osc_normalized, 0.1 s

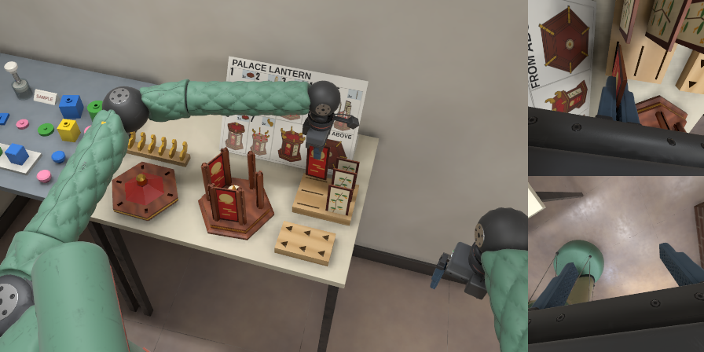R 510 -537 340, 0 0 -100, 0 -100 0, 110. L 855 -73 147, 0 0 -100, -99 -16 0, 3. Base. Camera -48 -439 1236, 54 33 -78, 50 -87 -2

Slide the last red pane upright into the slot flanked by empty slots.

[0.000, 0.000, 0.000, 0.000, 0.000, 0.000, -1.00, -0.051, 0.048, 0.101, -0.017, -0.009, -0.107, 1.00, 0.000, 0.000, 0.000]
